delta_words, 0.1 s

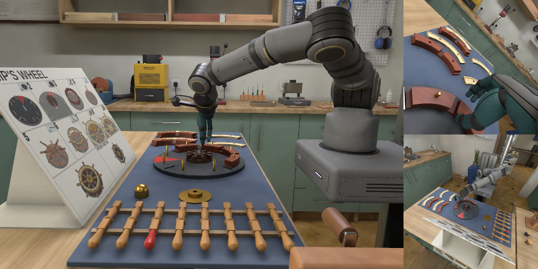R 10 212 905, -2 100 2, 21 -1 98, 35, tips 13 16 104, 18 63 106, 3 63 105. Base. Camera 268, 0 21 98, 100 -1 0

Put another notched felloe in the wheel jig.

R left 24 up 29 away 32 tipaway 0 open 1t500500500i500500500m500500500
